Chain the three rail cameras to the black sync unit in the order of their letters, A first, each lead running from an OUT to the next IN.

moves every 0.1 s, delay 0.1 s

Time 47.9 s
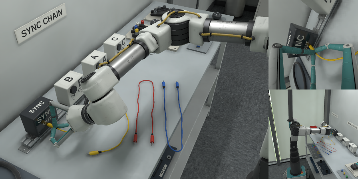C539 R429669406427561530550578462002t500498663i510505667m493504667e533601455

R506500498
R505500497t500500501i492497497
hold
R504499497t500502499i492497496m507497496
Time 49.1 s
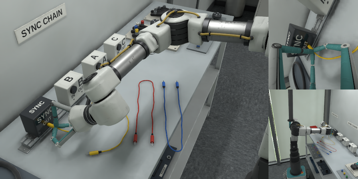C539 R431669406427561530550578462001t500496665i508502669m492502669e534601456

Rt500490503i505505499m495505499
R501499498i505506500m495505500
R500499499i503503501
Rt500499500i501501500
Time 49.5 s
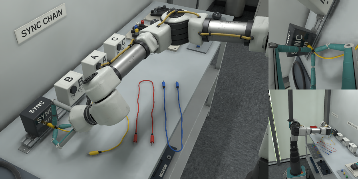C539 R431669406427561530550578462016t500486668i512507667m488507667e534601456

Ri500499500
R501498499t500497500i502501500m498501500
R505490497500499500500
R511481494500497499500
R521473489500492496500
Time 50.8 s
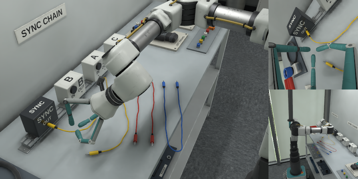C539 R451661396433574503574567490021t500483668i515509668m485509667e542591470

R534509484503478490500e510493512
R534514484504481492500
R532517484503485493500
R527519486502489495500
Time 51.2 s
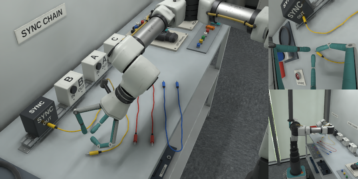C539 R463665391442581492580559510021t500483668i515509668m485509667e545588474

R520517489502493496500
R512511493501496498500
hold
hold
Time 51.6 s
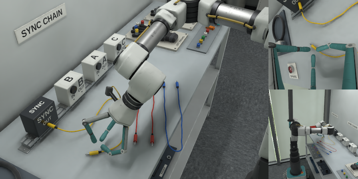C539 R469670387446583489581555518021t500483668i515509668m485509667e546590474

R501500498
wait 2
R498505498
R495510498500501500500
R494516497
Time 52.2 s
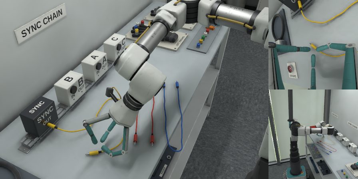C539 R469671387446583488581555518021t500483668i515509668m485509667e545591474

R494518497
R496517497
R497515498
R499512499
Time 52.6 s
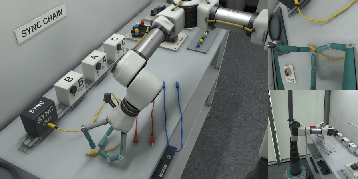C539 R467676387446583489582555517021t500483668i515509668m485509667e544595472

R500510499
hold
hold
hold
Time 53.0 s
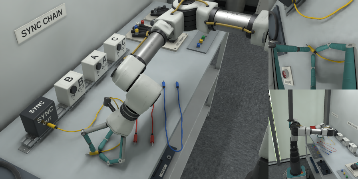C539 R467680387446583489582555517021t500483668i515508667m485508667e544597472

R500502499t500503500i498500501m502500501
R499503499t500505500i496499501m504499501
Rt500505500
Rt500505500i496498501m504498501
Rt500505500i496498501m504498501
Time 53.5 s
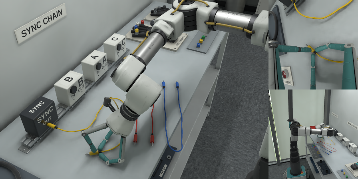C539 R467680387446583489582555517014t500487668i512506667m488506667e544597472

R500502500t500500499i496498500m504498500
R501497500t500499500i499500500m505498500
R501489502500501500500t500502498i497499498m503499498e502491503
R501476506500502501500t500505498i495498497m505499497
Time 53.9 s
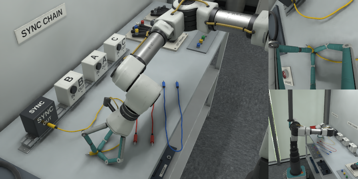C539 R467680387446583489582555517009t500488667i510504668m490504668e544597472

R503464513500503502500t500506497i494497496m505498496
R506462527500506503500t500505498i493497496m506498496
R509465542500510504500t500502499i495498497m505498497
R512476556500513505500t500502500i494498497e536486535
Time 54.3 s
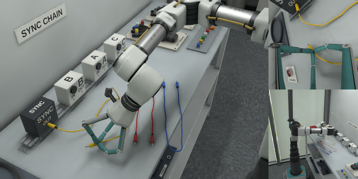C539 R467671391444582490581557515004t500493665i509504667m492503667e547591475

R513485564500515506500e541491536
R513492567500516506500e544496536
R513496568500516506500m506498497e546499534
R513497569501516506500e546503530
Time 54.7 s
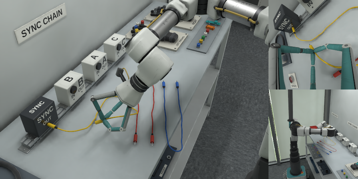C539 R471665411439579499579561502003t500494665i508504667m492503667e559588487

R513497569501516507500t500501500e547502528
R514498569502517507500e546503525
R513498568502517507500i494498497e545504522
R512498567502516506500e544505519
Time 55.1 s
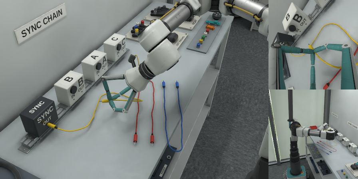C539 R475664434434574511573567489002t500495665i508503667m492503667e574588496

R510500565502515506500e541505516
R505503560502515505500e532506512
R498507554502513505500e521506507
R491510542502511504500e509509503
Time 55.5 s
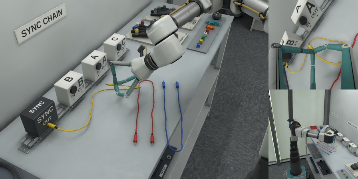C539 R477663454432570522567572479002t500495665i508503667m492503667e587590502

R485513530502508503500e500511500
R484512519502506502500e494511498
R486510511e493509497
R491506504501502501500e495505498
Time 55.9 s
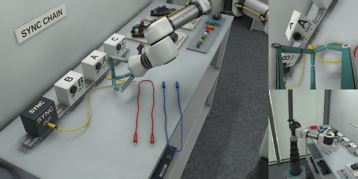C539 R474667470432566532560575472002t500495665i508503667m492503667e588593502

hold
hold
R500500499
hold
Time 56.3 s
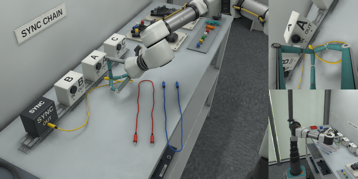C539 R472669471432566533559576472002t500495665i508503667m492503667e586594501

R500499499
R499499500501500502500
R497498501502499505500
R496498502503498508500
R496497503504497509500
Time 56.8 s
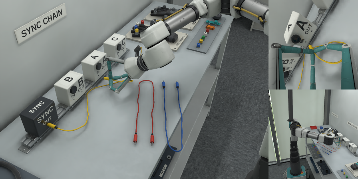C539 R471669472431564534558577472002t500495665i508503667m492503667e586594501

R496497503504498508500
R495498502
R495499501502499503500
R495499500
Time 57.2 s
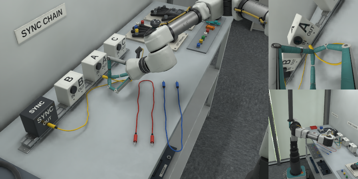C539 R469668473425557534552582476002t500495665i508503667m492503667e588597502

R496500499
R496501499
R496501499
R496500500
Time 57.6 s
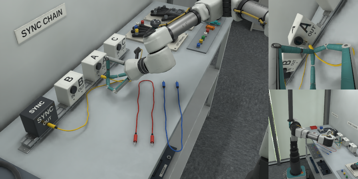C539 R468669473424555534551583478002t500495665i508503667m492503667e588598502

R497499500
R497498501
R497498501t500501500i493497497m507498497
R497498501t500502499m508497496
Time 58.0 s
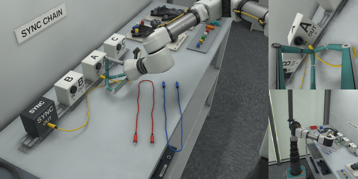C539 R467669473424555534551583478002t500495665i508504667m492503667e587598501

Ri492496496
Rt500502499i491496496m509496496
hold
hold
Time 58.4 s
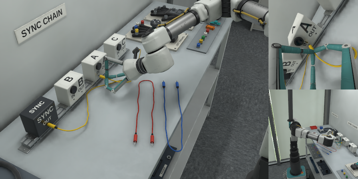C539 R466669474424555534551583478002t500496664i508504667m492503667e587598501

R496499501
R494499503t500502499m509496495
R492499504
R491499504e496496499
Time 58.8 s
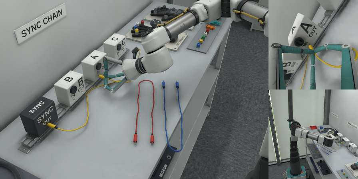C539 R465669474424556534551583478001t500496664i508504667m492503668e587598501

R490498504
R488498505
R487498506
R486498507
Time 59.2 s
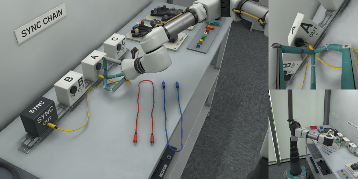C539 R464669474424556534551583478001t500497663i508506666m492504667e586597501

R484498508
R484499508t500499503i494495499m507496498
R483499508
R481500509
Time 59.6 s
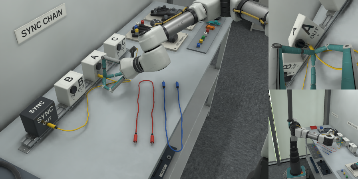C539 R463669475424556534551583478002t500498662i508507665m492506666e585597501

hold
hold
hold
hold
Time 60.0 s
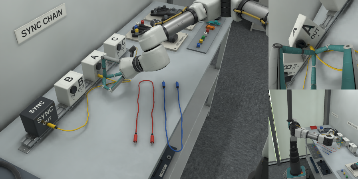C539 R463668475424556534551583478002t500500661i508508664m492507665e584597500

R486501506
R490501505
R493501503
R497501501
R500500499
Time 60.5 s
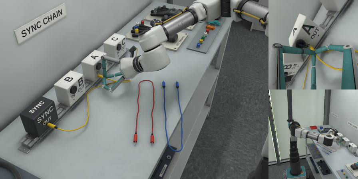C539 R463668475424555534551583478002t500499662i508507665m492506666e585598500

R502500498
R503500497
R503500497e502497501
R503499497t500501499i493496496m508496495e502497501
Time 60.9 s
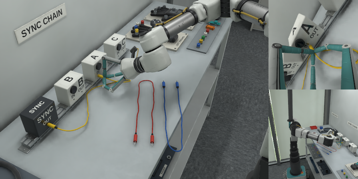C539 R464669475424555534551583478001t500496665i508505667m492503668e586598501

Rt500503499i492496495m509496495
Rt500503499m509497495
R502499498t500502500i493497496m508498496
hold
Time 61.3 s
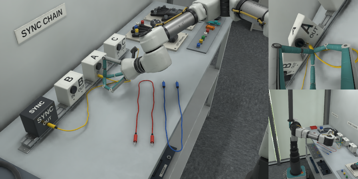C539 R464669475424555534551583478001t500496665i508503668m492502668e586597501

Ri492497496m509497495
Rt500503498i491496495
Rt500504498m510496494
Rt500503498i492497495m509497494
R500499499t500498500i497500497m504500496
Rt500492502i503503499m498504498
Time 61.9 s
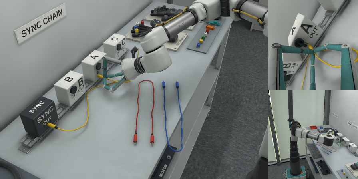C539 R465669475424555534551583478001t500496665i508503668m492502669e586597501

Rt500490503i505504500m496505499
Rt500490502i505505500m495506500
Rt500495501i503502500
Rt500499500m499501500
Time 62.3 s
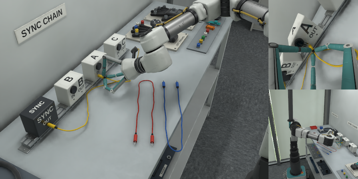C539 R465669475424555534551583478012t500487668i511506667m490506667e586597501

Rt500501500
R501497498t500498500i502501500m498501500
R504490496500498500500
R509481493499495499500
R515476488499489498500m499500500
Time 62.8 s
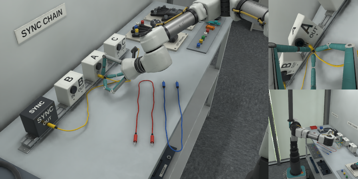C539 R465668474424556534551583478020t500483668i514508667m486509667e586597501

R518475483500483497500
R518480478500479496500e531475509
R517485476500477495500e528474507
R516491475500476495500e523476504
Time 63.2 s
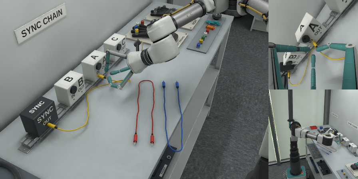C539 R470661469421558522556582486022t500482668i515508667m485509667e595591504

R515494475500475495500
R513497474500475495500
R512498474500475495500
R511499474500475495500
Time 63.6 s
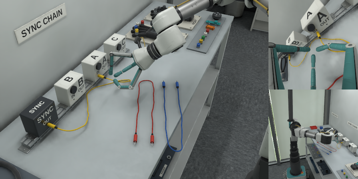C539 R475660460422562501562578502022t500482668i515508667m485509667e601583505

R511499474501475495500
R510499475501476495500e501486499
R509499474501476496500e503504501
R509499473501475496500e505520503
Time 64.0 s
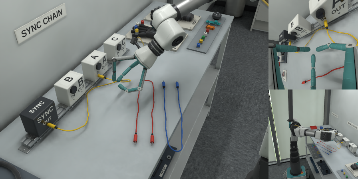C539 R479660451429567481564574521022t500482668i515508667m485509667e602576505

R510499472502475496500
R511499470502474496500
R511500469502474497500
R511500469502474497500
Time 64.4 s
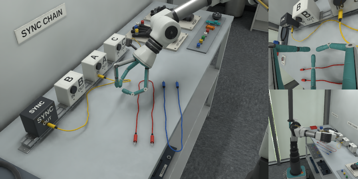C539 R483661442440571465560570539022t500482668i515508667m485509667e601580505

R511500469503475497500
R511500468503475497500
R511500468504475497500
R511501469504475497500
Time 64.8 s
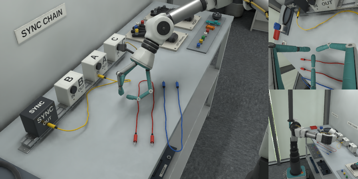C539 R487661431454575452549566556022t500482668i515508667m485509667e597586505

R511502468504475497500
R510503468504475497500e471503491
R510505468504476497500
R510507467504477497500
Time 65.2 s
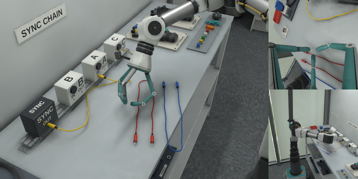C539 R491662423469578445536563569022t500482668i515508667m485509667e589588503

R511510467504478497500
R510511470504480498500
R509513473504482499500
R508512478503486500500
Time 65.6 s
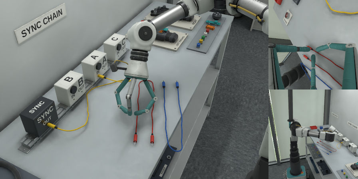C539 R496666411488581443516558580022t500482668i515508667m485509667e579589498

R506511482502490500500
R504508489501494500500
hold
hold
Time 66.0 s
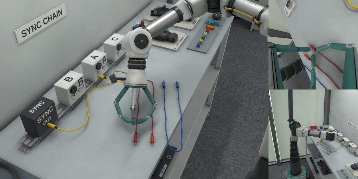C539 R498670405496583444505556583022t500482668i515508667m485509667e573591496

hold
hold
R502504495501498500500
R503509492501496499500
R504514490501494499500
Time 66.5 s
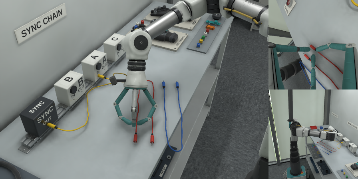C539 R499671405496583444504556583022t500482668i515508667m485509667e572591495

R504516490501494499500
R503516492500495500500
R502515495500497500500
R501513497
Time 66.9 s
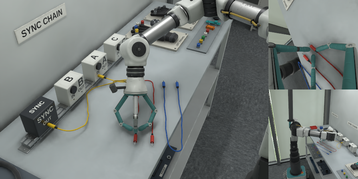C539 R500676402501583445500555583022t500482668i515508667m485509667e569594493

R501510498
R501507498500504500500e503500502
R500504498500509500500e505497503
Re506496504
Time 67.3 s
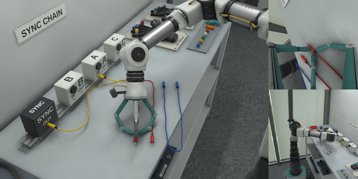C539 R500680402501583445499555583022t500482668i515508667m485508667e569596493

R500501499500506500500
Ri500502501m499501501
hold
hold
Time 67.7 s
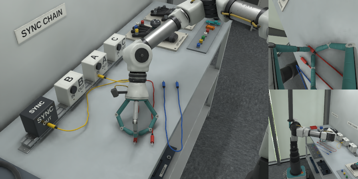C539 R500680402497583445505555583021t500482668i515507667m485508667e570594494

Ri501503501m499502502
Rt500503500i498501501m502500502
R501502499t500505500i496499501m504499501
R502503499t500505500m504498501
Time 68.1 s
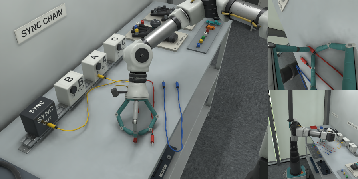C539 R500680402497583445506555583021t500483668i515507667m485508667e570594494

R502503498500500500500t500505500i496498500m504498500
Rt500505500i495499500m504498500
Rt500501500i495499500m504498500
R500502499t500499500i495499500m504498500
